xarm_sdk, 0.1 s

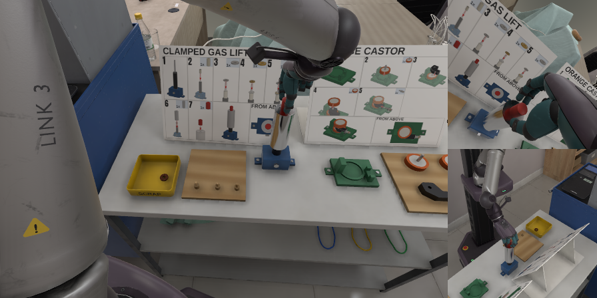R 591 -119 236, 3 1 -100, 96 28 3, 32, tips 16 23 124, 24 70 125, 7 70 125, -10 42 59, -22 41 54. Camera 111 -148 594, 61 25 -75, 34 -94 -3
arm.set_servo_cartesian([591.1, -118.6, 236.1, 178.4, 0.1, 106.1])
arm.set_gripper_position(281)
arm.move_thumb(16.1, 23.1, 124.4)
arm.move_index(24.0, 69.6, 125.0)
arm.move_middle(6.8, 70.1, 124.9)
arm.move_ring(-10.3, 41.8, 58.9)
arm.move_little(-22.1, 40.7, 53.5)

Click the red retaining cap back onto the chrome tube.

arm.set_servo_cartesian([591.1, -118.3, 241.4, 178.5, 0.1, 106.1])
arm.set_gripper_position(346)
arm.move_thumb(15.2, 19.5, 124.4)
arm.move_index(24.0, 74.1, 125.0)
arm.move_middle(6.8, 74.4, 124.8)
arm.move_ring(-10.4, 40.6, 63.1)
arm.move_little(-21.5, 39.0, 56.2)
